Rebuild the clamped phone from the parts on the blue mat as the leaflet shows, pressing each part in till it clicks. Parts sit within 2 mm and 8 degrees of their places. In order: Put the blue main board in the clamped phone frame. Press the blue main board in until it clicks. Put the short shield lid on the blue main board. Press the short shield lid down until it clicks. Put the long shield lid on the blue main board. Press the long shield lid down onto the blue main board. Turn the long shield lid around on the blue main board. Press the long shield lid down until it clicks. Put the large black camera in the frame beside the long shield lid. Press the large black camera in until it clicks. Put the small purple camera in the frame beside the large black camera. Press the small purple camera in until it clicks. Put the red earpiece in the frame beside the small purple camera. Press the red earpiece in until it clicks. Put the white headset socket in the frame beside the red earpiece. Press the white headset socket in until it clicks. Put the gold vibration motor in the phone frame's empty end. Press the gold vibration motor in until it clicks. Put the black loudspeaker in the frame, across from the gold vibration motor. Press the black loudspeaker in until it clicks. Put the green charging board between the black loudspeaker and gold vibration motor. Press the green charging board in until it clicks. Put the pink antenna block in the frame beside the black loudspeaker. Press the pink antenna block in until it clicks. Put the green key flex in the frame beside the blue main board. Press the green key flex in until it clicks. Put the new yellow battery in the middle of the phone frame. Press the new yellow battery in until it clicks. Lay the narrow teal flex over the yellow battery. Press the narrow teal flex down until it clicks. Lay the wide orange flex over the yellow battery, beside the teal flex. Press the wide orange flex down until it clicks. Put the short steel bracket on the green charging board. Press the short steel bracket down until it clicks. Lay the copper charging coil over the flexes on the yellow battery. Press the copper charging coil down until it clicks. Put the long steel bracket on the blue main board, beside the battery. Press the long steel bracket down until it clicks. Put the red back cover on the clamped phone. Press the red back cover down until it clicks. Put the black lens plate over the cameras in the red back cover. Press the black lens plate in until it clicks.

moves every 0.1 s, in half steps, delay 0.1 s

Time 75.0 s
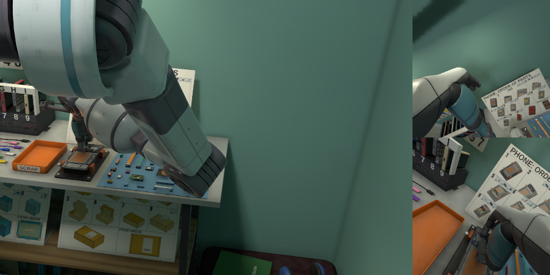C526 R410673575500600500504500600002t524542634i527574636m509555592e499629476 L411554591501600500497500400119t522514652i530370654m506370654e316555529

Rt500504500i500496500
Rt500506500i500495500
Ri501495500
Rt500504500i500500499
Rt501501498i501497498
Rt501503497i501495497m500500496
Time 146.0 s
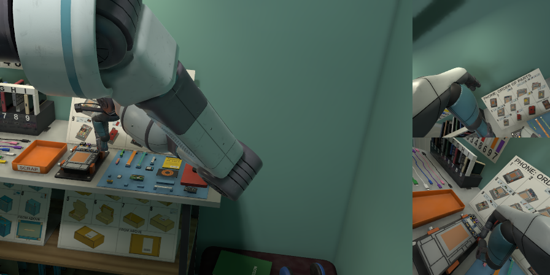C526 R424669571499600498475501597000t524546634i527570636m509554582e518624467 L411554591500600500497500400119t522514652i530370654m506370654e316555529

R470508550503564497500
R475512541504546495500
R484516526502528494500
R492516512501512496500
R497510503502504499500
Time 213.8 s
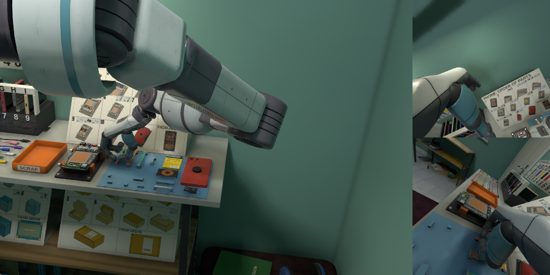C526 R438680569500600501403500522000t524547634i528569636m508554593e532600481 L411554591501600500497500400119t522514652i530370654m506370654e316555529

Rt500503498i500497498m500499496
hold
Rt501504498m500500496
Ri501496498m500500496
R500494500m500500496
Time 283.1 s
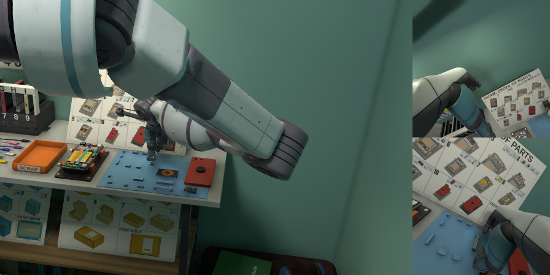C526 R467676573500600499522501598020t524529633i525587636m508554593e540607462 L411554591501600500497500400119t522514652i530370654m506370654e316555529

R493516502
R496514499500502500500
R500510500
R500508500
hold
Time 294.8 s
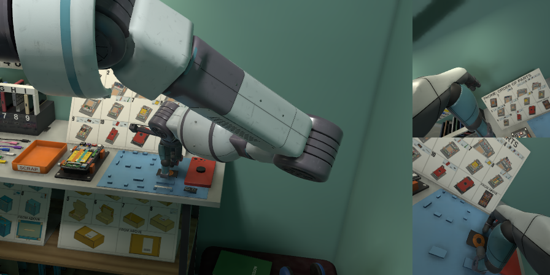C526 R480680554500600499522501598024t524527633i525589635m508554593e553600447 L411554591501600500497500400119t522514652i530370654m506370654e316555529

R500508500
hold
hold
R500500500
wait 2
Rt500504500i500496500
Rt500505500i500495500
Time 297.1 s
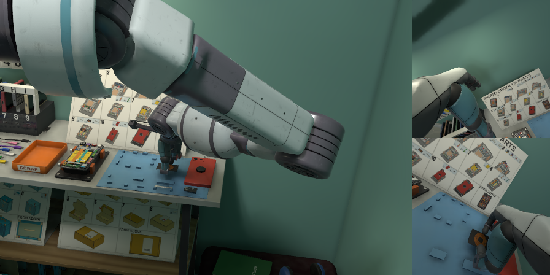C526 R480673554500600499522500598018t524531633i525584635m508555581e554597448 L411553591501600500497500400119t522514652i530370654m506370654e316555529

R423476506
R405490509e448544547
R397500510e440548553
R397500510e434548551
R397500508e429548547
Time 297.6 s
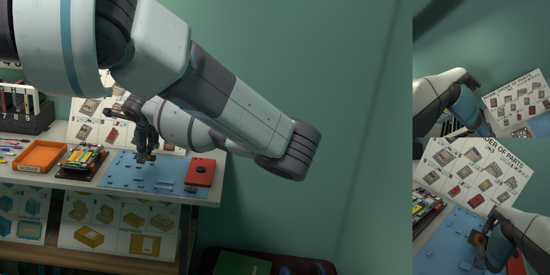C526 R456669556500600499522501598018t524531633i525584635m508555581e540609460 L411554591500600500497500400119t522514652i530370654m506370654e316555529

R397498510e425544548
R395500508e423540546
R397500508e422536543
R403500508e425530540
R415500505e433526534
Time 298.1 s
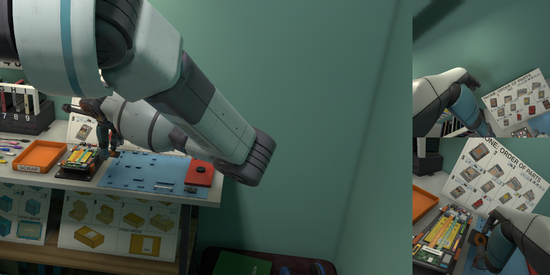C526 R429669559500600499522501598018t524531633i525584635m508555581e520619473 L411554591500600500497500400119t522514652i530370654m506370654e316555529

R427502505502500501500e441522528
R440504505e452516521
R455506503
R472508502
R485512500
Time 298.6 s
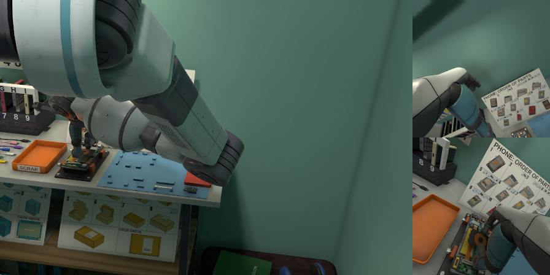C526 R413670560500600500522500598018t524531633i525584635m508555581e508623478 L411553591501600500497500400119t522514652i530370654m506370654e316555529

R494506500
hold
hold
hold
hold
R502502501501496498500
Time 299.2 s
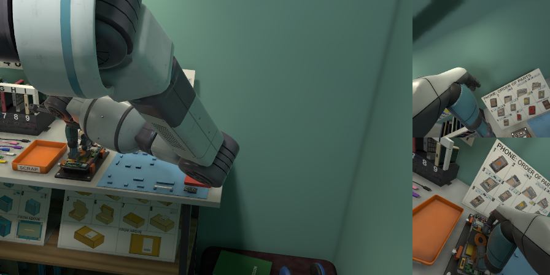C526 R411671560500600500522500598018t524531633i525584635m508555581e507624478 L411554591501600500497500400119t522514652i530370654m506370654e316555529

R502506499502494499500
R501506498502496499500
R501506498
hold
R500504500
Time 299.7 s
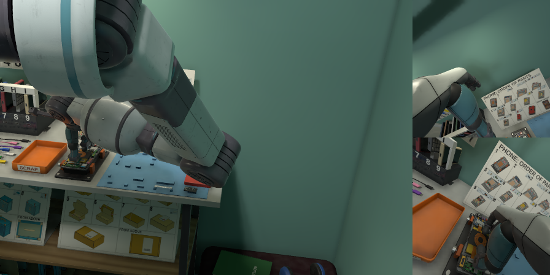C526 R411672560501600501519499598018t524531633i525584635m508555581e508624477 L411554591501600500497500400119t522514652i530370654m506370654e316555529

hold
hold
hold
Rt500501499i500498499
Rt499500500i500499500
Rt500499500i500501500
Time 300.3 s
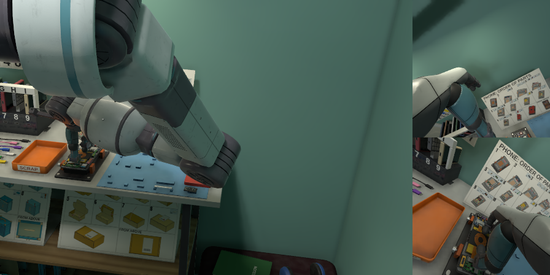C526 R411673560501600501519499598018t524531633i525585635m508555581e507624477 L411554591501600500497500400119t522514652i530370654m506370654e316555529

hold
Rt501498500i500502500
Rt500497500
Rt500497500i499503500
Rt500499500i499503500
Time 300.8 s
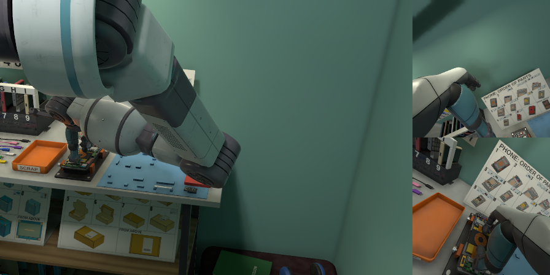C526 R411673560501600501519498598022t524528633i525587635m508555581e507624477 L411554591501600500497500400119t522514652i530370654m506370654e316555529

hold
Ri500502500
hold
R501498502
R501494502
R500490500i500499500m500500503
R498490493498500499500m500499507
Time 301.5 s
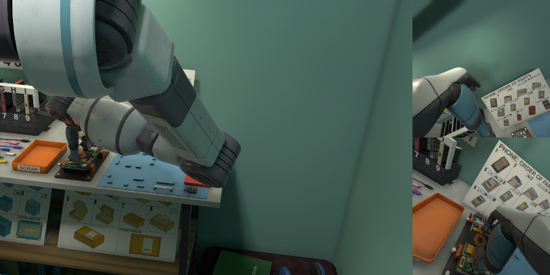C526 R411672560501600501519498598023t525528633i525589635m508555581e508623478 L411554591501600500497500400119t522514652i530370654m506370654e316555529

R498494485496500501500m500500508
R496496478m500500507
R496498474495500503500m500500505
R497500474m500500503e507500496
R497502474496500501500
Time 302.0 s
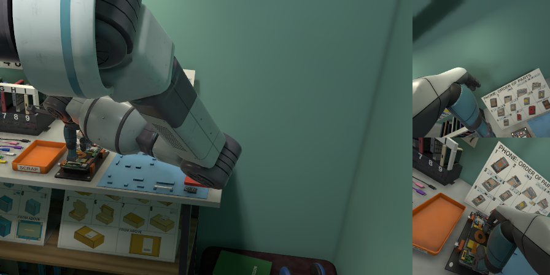C526 R410670555500600498519502598022t525528633i525588635m508554592e509624476 L411554591501600500497500400119t522514652i530370654m506370654e316555529

R498504480496500501500
R499508491
R501512498
R500514500
R500516500
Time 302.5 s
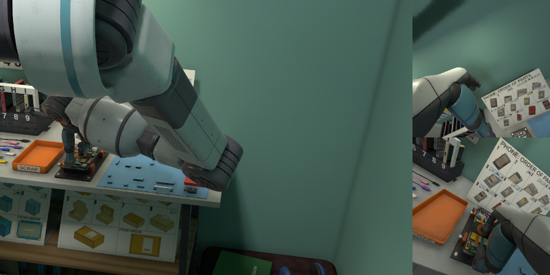C526 R410672552500600496519504598022t525528633i525588634m508554593e509625475 L411554591501600500497500400119t522514652i530370654m506370654e316555529

R500522500
R499524498
R499520498i499502503
R499514498i499503504
R499502498i499503505
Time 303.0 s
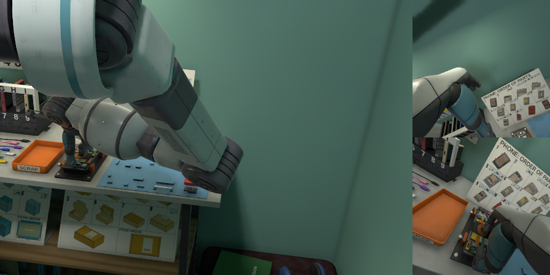C526 R410673552499600498519502598022t525528633i526587632m508554593e509625474 L411554591500600500497500400119t522514652i530370654m506370654e316555529

R499492498i499503505
R502482499501498498500i499503505
R504478499502500499500
R509480499504500499500i500500499
R507488498i501498497e510490503
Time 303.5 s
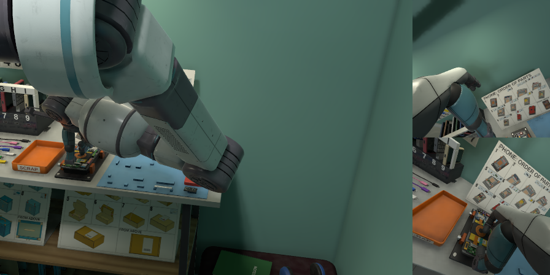C526 R411669552500600499519501598023t525528633i524590638m508554593e510625474 L411554591501600500497500400119t522514652i530370654m506370654e316555529

hold
R500498500i500499499
hold
hold
hold
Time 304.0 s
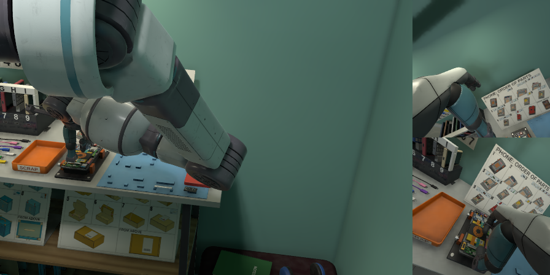C526 R412668551500600500519500598022t525528633i525588635m508554593e511624475 L411554591501600500497500400119t522514652i530370654m506370654e316555529

R511500497500496500500t500498500i500502500
R527502494500490500500t499495501i499505501
R543502488500482500500
R557500486500472500500
R572500484500458500500e605440465
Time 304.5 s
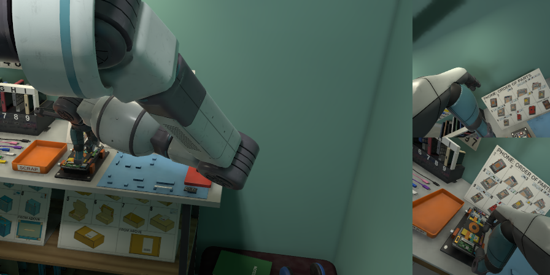C526 R418668549501600500508500600029t524524634i524593636m508554593e518621472 L411554591501600500497500400119t522514652i530370654m506370654e316555529

R583500481499446502500e621418459
R592500478499434502500e627398453
R595502475498424501500e621386453
R589500477497428503500e599388463
R579500480497436503500e575398475
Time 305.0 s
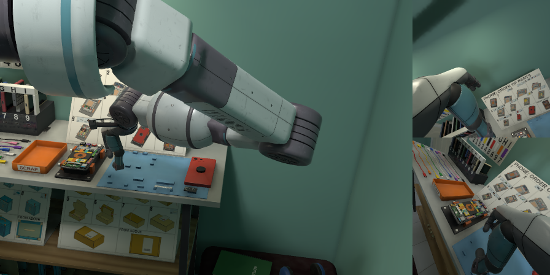C526 R441669543502600500452501588030t524524634i524593636m508554593e547599462 L411553591501600500497500400119t522514652i530370654m506370654e316555529

R572500482497440503500
R567498485497446503500
R563500486497452503500e533428495
R561500485498454501500e524440497
R567500485498454501500e519456491
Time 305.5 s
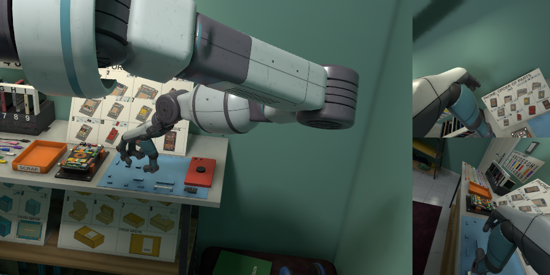C526 R460669539501600501415500553030t524524634i524593636m508554593e562576457 L411554591501600500497500400119t522514652i530370654m506370654e316555529

R573502480498454501500e518470482
R567510481498460501500e513484483
R555518485498472501500
R536526490498484501500
R521528494498492499500
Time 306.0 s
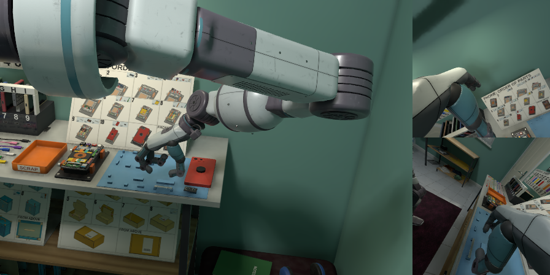C526 R476671534500600501403500522030t524524634i524593636m508554593e566569453 L411554591501600500497500400119t522514652i530370654m506370654e316555529

R507522498
hold
hold
hold
hold
hold
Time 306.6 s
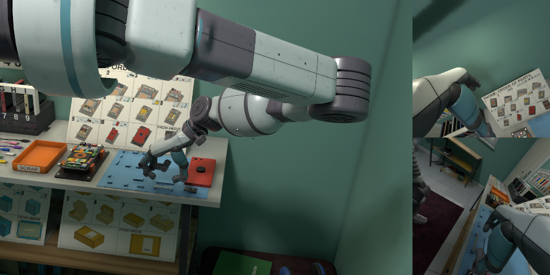C526 R478675533500600500402500520030t524524634i524593636m508554593e566570453 L411554591501600500497500400119t522514652i530370654m506370654e316555529

R499506496
R497514491
R497518491
R499516496
R501512498
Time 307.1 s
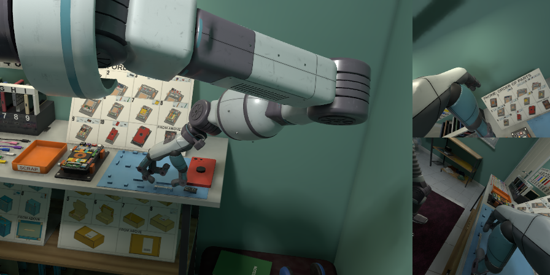C526 R477678532500600500402500520030t524524634i524593636m508554593e565571452 L411554591501600500497500400119t522514652i530370654m506370654e316555529

R500510500
R500508500
R500506500
hold
hold
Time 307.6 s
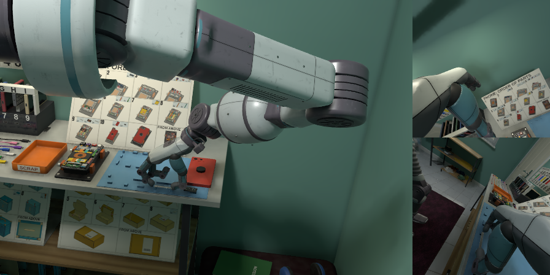C526 R477680532500600500402500520030t524524634i524593636m508554593e565572453 L411554591501600500497500400119t522514652i530370654m506370654e316555529

hold
Rt501503499i501497499
Rt501505499i501495499
hold
Rt500501500i500499500
Rt500503499i500497499m500500498
Rt500504499m500499496
Ri500496499
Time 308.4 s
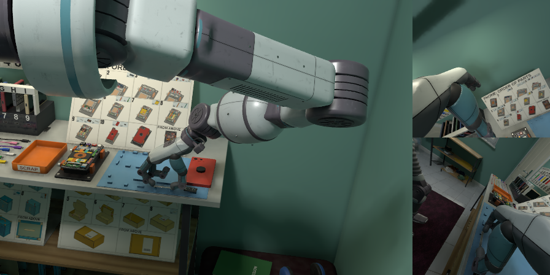C526 R477680532500600500402500520026t524526634i525590635m508554592e565572453 L411554591501600500497500400119t522514652i530370654m506370654e316555529

Rm500500496
Rm500500496
Rm500500496
Rm500500496
R500494500
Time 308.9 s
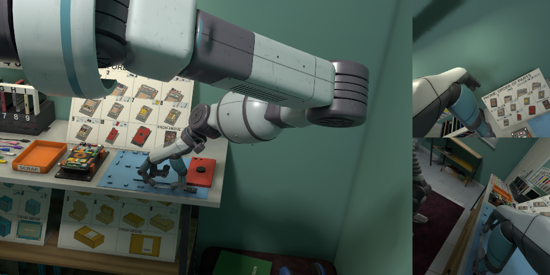C526 R477680532500600500402500520026t524526634i525590635m508554586e565572453 L411554591501600500497500400119t522514652i530370654m506370654e316555529

R500482500m500501497
R497466503
R488454507
R469458520
R446474534e480506544
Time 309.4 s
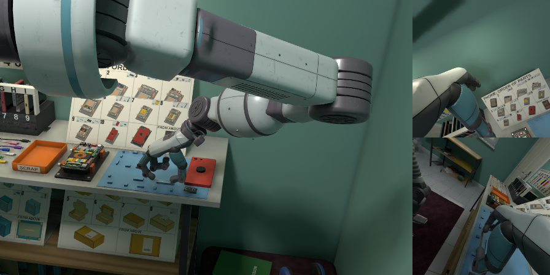C526 R476673533500600501402500520026t524526634i525590635m508555582e566570452 L411554591501600500497500400119t522514652i530370654m506370654e316555529

R423488546e466518565
R412494555e455528572
R409498560e448532576
R407500558e443530577
R407500558e440528574
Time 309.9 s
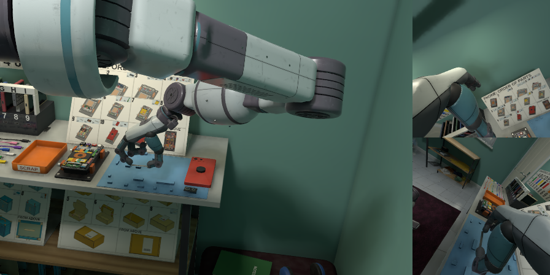C526 R456670545500600500402500520026t524526634i525590635m508555581e556575469 L411554592500600500497500400119t522514652i530370654m506370654e316555529

R405498557e437526571
R405498557e433522569
R408500556e430520566
R413500553e431518561
R420500549e436514554
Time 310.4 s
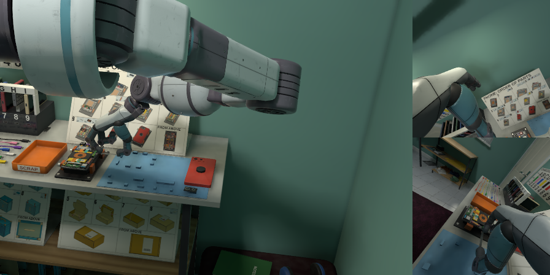C526 R431670561500600499402500520026t524526634i525590635m508555581e538582488 L411554591500600500497500400119t522514652i530370654m506370654e316555529

R433502540
R446502534
R459508525
R474514515
R488512507
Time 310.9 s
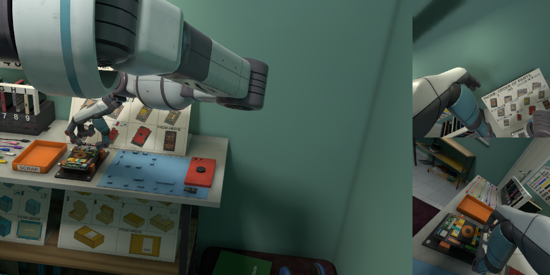C526 R414670571501600500402501520026t524526634i525590635m508555581e523586500 L411554591500600500497500400119t522514652i530370654m506370654e316555529

R497506503
hold
hold
hold
hold
R500502500501502502500
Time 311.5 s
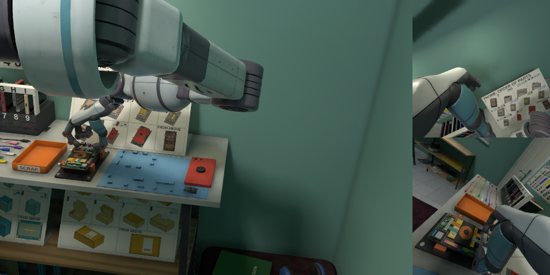C526 R412672572500600500402500520026t524526634i525590635m508555581e521587501 L411554591501600500497500400119t522514652i530370654m506370654e316555529

R502502499501504502500
R502504499
hold
R500504500
hold
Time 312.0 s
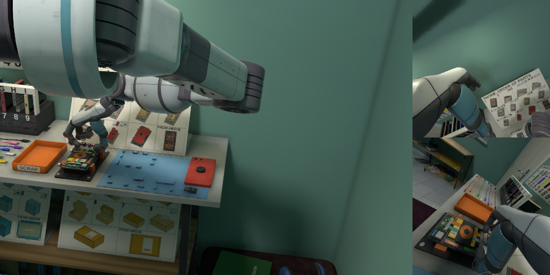C526 R413673572499600501402499522026t524526634i525590635m508555581e522588500 L411554591501600500497500400119t522514652i530370654m506370654e316555529

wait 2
Rt500502499i500498499
Rt500499500i500499500
Ri500501500
hold
Rt500499500i500502500
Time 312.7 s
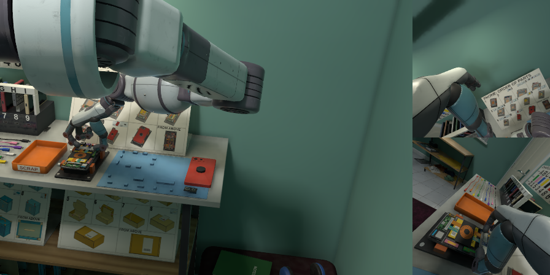C526 R413673572499600501402499522027t524525634i525590635m508555581e522588500 L411554591501600500497500400119t522514652i530370654m506370654e316555529

Rt500498500i500502500
Rt500497501i500502501
Rt500498501
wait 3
R500500500
R500496500
R500492500
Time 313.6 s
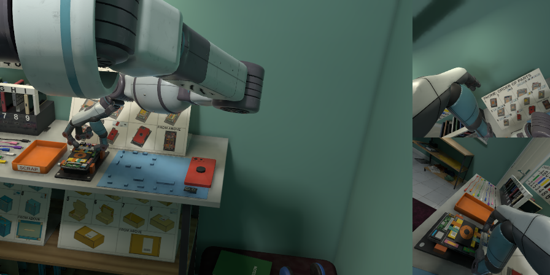C526 R413673572499600501402499522031t524523634i525593636m508555581e522588500 L411554591501600500497500400119t522514652i530370654m506370654e316555529

R506490500m500500503
R518492497t500501500m500499507
R526496497m500500508
R528500498m500500507e517490493
R528500498
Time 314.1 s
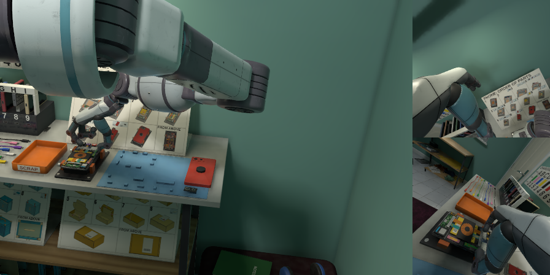C526 R416671572499600501402499522030t524523635i525593636m508554589e524587498 L411554591501600500497500400119t522514652i530370654m506370654e316555529

R528500498m500500503
R522506496
R509508499
R502510501
R499514502
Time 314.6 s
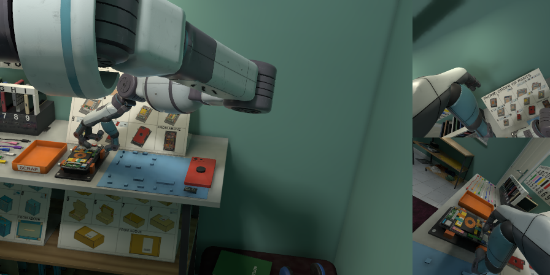C526 R422672571499600501402499522030t524523635i525593636m508554593e528586496 L411554591501600500497500400119t522514652i530370654m506370654e316555529

R500518500
R502524499i499501501
R502526499
Ri499503503
R504516499
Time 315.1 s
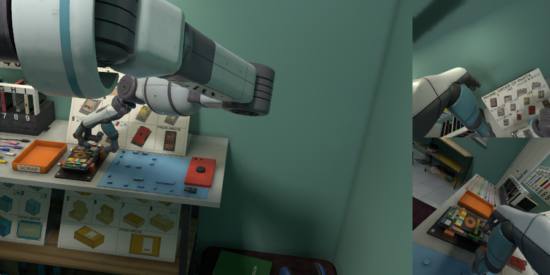C526 R421673572497600501402497522029t524523635i525591633m508554593e527587496 L411554591501600500497500400119t522514652i530370654m506370654e316555529

R505504497i498504505
R504494499i498504505
R501484502499500496500t500500499i498504504
R500480506i499504503
R501478509i500501500
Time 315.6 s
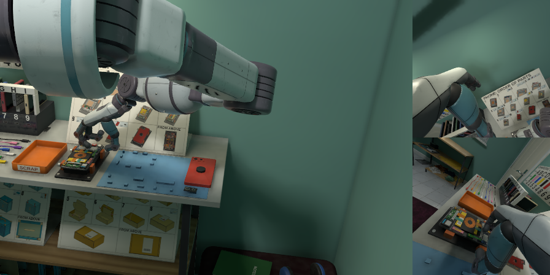C526 R422670572499600501402499522031t524524634i524596638m508554593e528586496 L411554591501600500497500400119t522514652i530370654m506370654e316555529

R502486507i500498498
hold
Ri500498498
Ri500499499
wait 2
R511500497500504500500t500503499i500497499
